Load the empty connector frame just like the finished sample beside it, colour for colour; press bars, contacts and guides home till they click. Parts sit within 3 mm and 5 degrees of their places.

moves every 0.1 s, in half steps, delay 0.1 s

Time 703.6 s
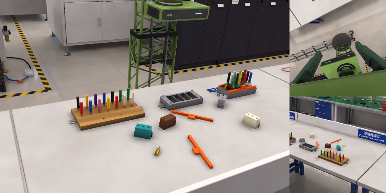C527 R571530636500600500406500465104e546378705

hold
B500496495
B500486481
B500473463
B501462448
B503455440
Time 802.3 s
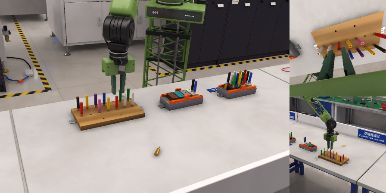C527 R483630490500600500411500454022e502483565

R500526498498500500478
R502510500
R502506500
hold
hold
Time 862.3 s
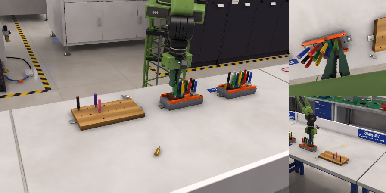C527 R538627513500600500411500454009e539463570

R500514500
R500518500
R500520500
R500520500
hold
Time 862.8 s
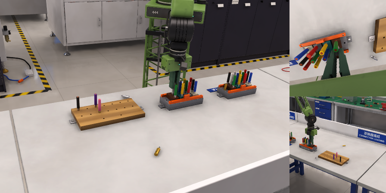C527 R538628513500600500411500454009e539464569

hold
R500508500
R500502500500500500510
R500500500
hold
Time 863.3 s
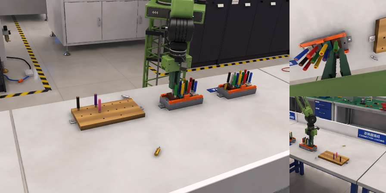C527 R538628513500600499411500454016e539464569

hold
R500496500
R500486500
R498472498
R488460495
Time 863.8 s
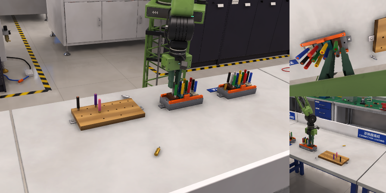C527 R538626513500600500411500454019e539463570

R471458492500500500503
R440474483
R412490473
R389500465
R379500462
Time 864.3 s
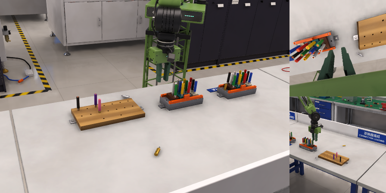C527 R519619507500600500411500454022e526460572

R375502462
R373502462
R372500460
R372500460
R373500462
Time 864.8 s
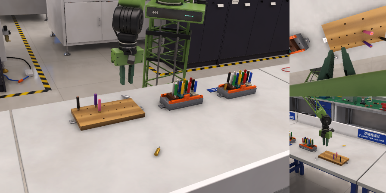C527 R487619497500600500411500454022e508468571

R373500462
R377502462
R385510465
R407526471
R432544479
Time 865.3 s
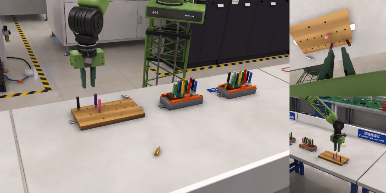C527 R454620487500600500411500454022e487482571

R463560487
R486566495
R500550498
R502526500500500500478
R500508500
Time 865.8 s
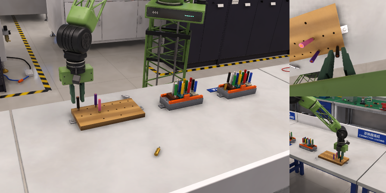C527 R447635485500600500411500454022e481498567

R500504500
hold
hold
hold
hold
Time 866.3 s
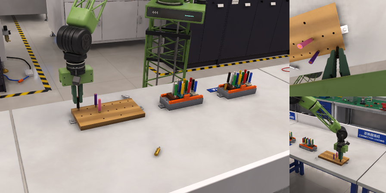C527 R447635485500600500411500454009e481498567

hold
R500486500
R504466502
R516428505
R535404511
R564412523
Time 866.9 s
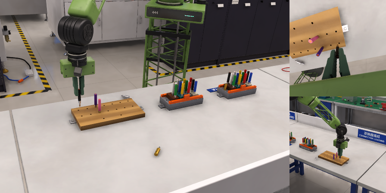C527 R449624485500600500411500454009e482491569

R591440535
R612470541
R622488542
R624500544
R624502546
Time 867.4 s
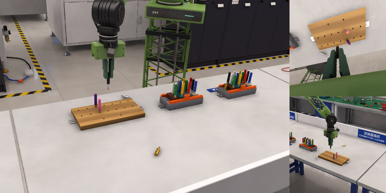C527 R481613497500600499411500454009e502466574

R624500544
R626500544
R626500544
R624500546
R620506542
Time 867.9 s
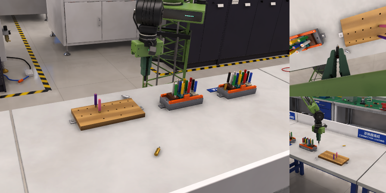C527 R515613510500600499411500454009e524455576

R610518539
R585534529
R558544521
R529540510
R510526503
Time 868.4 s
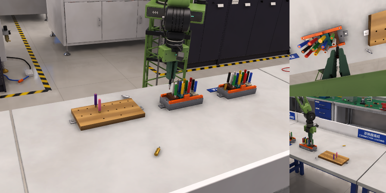C527 R535621517500600500411500454009e537456574

hold
hold
R500500500
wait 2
R500502500
R500504500
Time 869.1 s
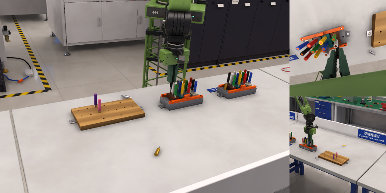C527 R535623517500600500411500454009e537459573

R500506500
R500508500
R500510500
R500510500
R500510500
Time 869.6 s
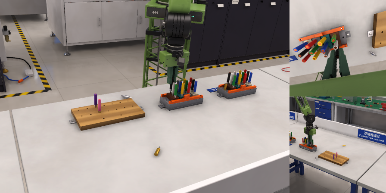C527 R535625517500600500411500454009e537460572

R500512500
R500514500
R500514500
R500514500
R500516500
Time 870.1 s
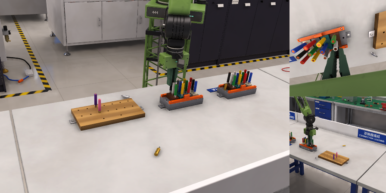C527 R535627517500600500411500454009e537462571

R500520500
R500522500
hold
hold
R500506500
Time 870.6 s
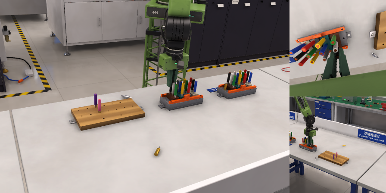C527 R535628517500600500411500454009e537463570

R500502500500500500510
R500500500
hold
hold
R500496500
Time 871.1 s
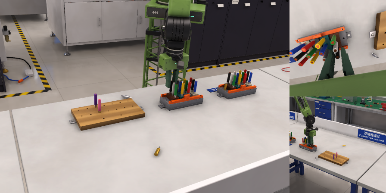C527 R535628517500600500411500454019e537462570

R500486500
R498472502502502500500
R492460503504510498500
R486458501504522496503
R474474502509540491500
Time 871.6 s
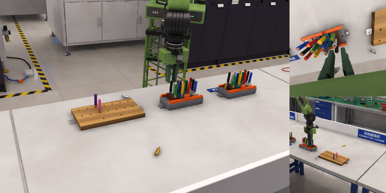C527 R534621517502600501408502462019e536457574

R462490505513554487500
R454502506517564483500
R452500508518570480500
R452500506520570478500
R452502506522570476500
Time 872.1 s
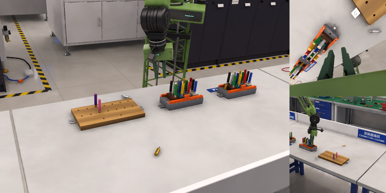C527 R522619519522597511404519522022e519460574

R450502506522570474500
R450500506522568472500
R452498506524566470500
R452500506523564468500
R452502508525564466500
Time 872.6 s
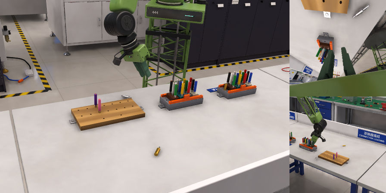C527 R510619520550586508440528575022e500466574

R452502508525562464500
R452508508527560462500
R452518506527560462500
R454540506525556462500
R458560505523548462500
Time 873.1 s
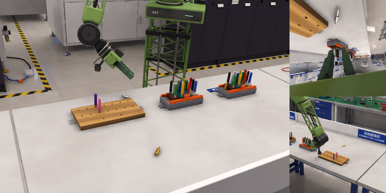C527 R497622522576564490501514599022e475478577

R468574505518536470500
R480570502511522481500
R492548501503510492500
R498528502500504498500
R500510502
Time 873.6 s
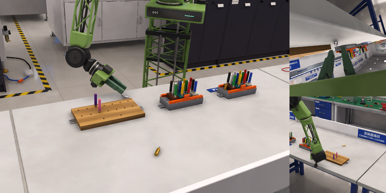C527 R491639523584550477526500596022e460500576

hold
hold
hold
R502502500500502500500
R502504498500504500500
R506508498500506500500
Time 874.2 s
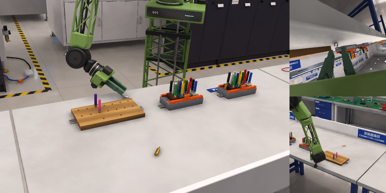C527 R491639523583550476528500596022e460501576

R510512495500508500500
R514516495500506500500
R515514493
R512510495
R508506497
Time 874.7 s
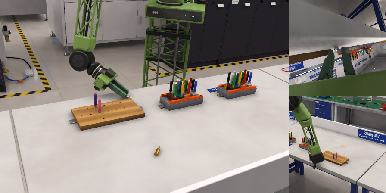C527 R494643522582550472532500595022e462503574

hold
hold
R500500500500500500478
hold
hold
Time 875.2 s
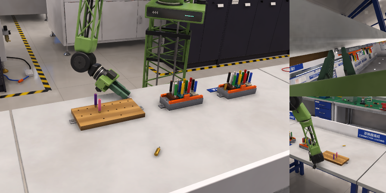C527 R495643521582550472532500595019e462503574

hold
hold
hold
hold
hold
R500488500
